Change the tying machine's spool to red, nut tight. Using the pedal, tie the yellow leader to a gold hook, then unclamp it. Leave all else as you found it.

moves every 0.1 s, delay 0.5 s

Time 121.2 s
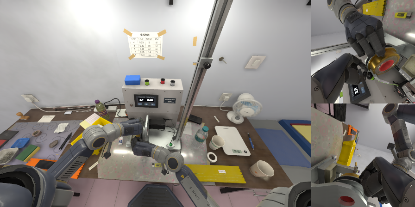C545 R475637315461537585408486464000t521544580i518542622m506543575r490540566l478539559e565632224 L476623332504557582401493509000t506464625i524444625m506455570r490458562l479460556e398614244 E503546

Lt502500499i499499500
Lt501503499i499496500
Lt501503500
Lt496502500i503498500
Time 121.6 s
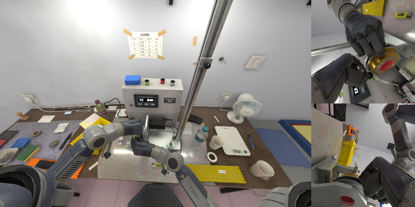C545 R475637315461537585408486464000t521544580i518542622m506543575r490540566l478539559e565632224 L476623332504557582401493509004t513467625i518441625m506455570r490458562l479460556e398614244 E503546

Lt491499500i508500500
Lt488495500i512504500
Lt490494500i510506500
Lt497492499i503507499
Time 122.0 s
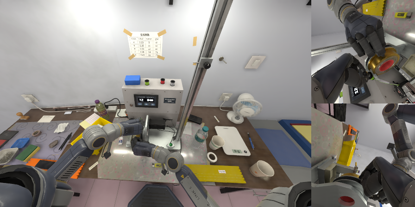C545 R475637315461537585408486464000t521544580i518542622m506543575r490540566l478539559e565632224 L476623332504557582401493509007t515469624i515439625m506455570r490458562l479460556e398614244 E503546

Lt505490499i497509498
Lt509489499i494511497
Lt510493500i495508498
Lt510494499
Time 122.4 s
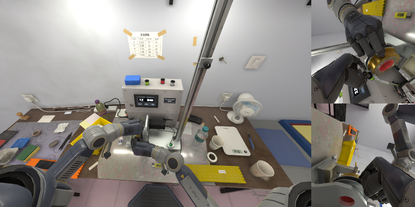C545 R475637315461537585408486464000t521544580i518542622m506543575r490540566l478539559e565632224 L476623332504557582401493509007t507469624i524438625m506455570r490458562l479460556e398614244 E503546

Li496507497
Lt510492497i496508496
Lt510491497i496508496
Lt510490497i497509496
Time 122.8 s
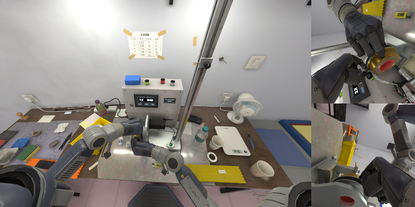C545 R475637315461537585408486464000t521544580i518542622m506543575r490540566l478539559e565632224 L476623332504557582401493509000t504462624i526445625m506455570r490458562l479460556e398614244 E503546

Lt509489496i497510496
Lt508488496
Lt507487496i499511496
Lt503499500i499500500
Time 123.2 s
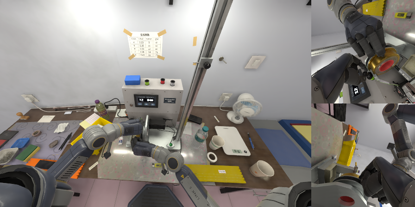C545 R475637315461537585408486464000t521544580i518542622m506543575r490540566l478539559e565632224 L476623332504557582401493510001t507465625i522443626m506455570r490458562l479460556e398614244 E503546

Lt502502500i499497500
Lt502503499i499496499
Lt499502499i501497499
Lt493500500i506499500
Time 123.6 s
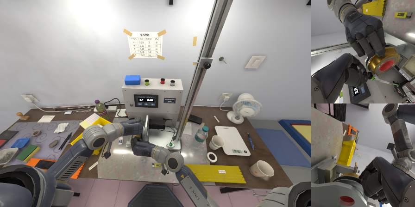C545 R475637315461537585408486464000t521544580i518542622m506543575r490540566l478539559e565632224 L476623332504557582401493509004t513467625i517441625m506455570r490458562l479460556e398614244 E503546

Lt488497500i510503500
Lt488494500i511506500
Lt494493500i506506500
Lt502491500i499508499
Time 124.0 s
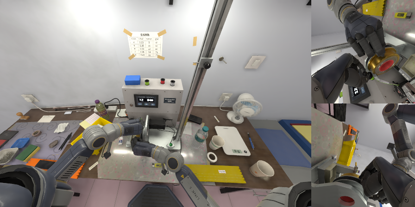C545 R475637315461537585408486464000t521544580i518542622m506543575r490540566l478539559e565632224 L475623332504557582401493509008t516470625i516438625m506455570r490458562l479460556e398614244 E503546

Lt508489498i495510497
Lt509490498i494511496
Lt510494499i496507498
Li496507497
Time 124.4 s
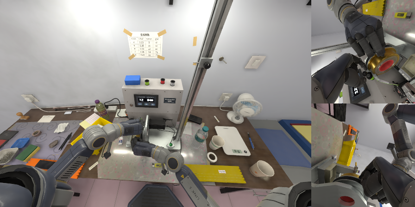C545 R475637315461537585408486464000t521544580i518542622m506543575r490540566l478539559e565632224 L475623332504557582401493509005t504468624i526440625m506455570r490458562l479460556e398614244 E503546

Lt510493498
Lt510491497i496508496
Lt511490497i496508496
Li496509496
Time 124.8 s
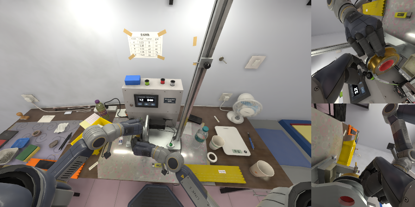C545 R475637315461537585408486464000t521544580i518542622m506543575r490540566l478539559e565632224 L475623332504557582401493509000t504462624i525445625m506455570r490458562l479460556e398614244 E503546

Lt510488496i497510496
hold
hold
Lt502501499i499498500
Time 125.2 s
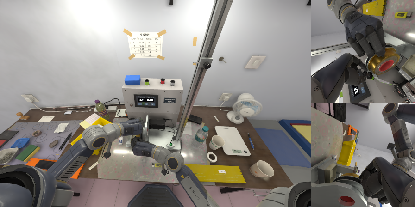C545 R475637315461537585408486464000t521544580i518542622m506543575r490540566l478539559e565632224 L476623332504557582401493509001t507465625i523443625m506455570r490458562l479460556e398614244 E503546

Lt502504499i499496500
Lt500503500i499496500
Lt495501500i504498500
Lt490498500i509501500
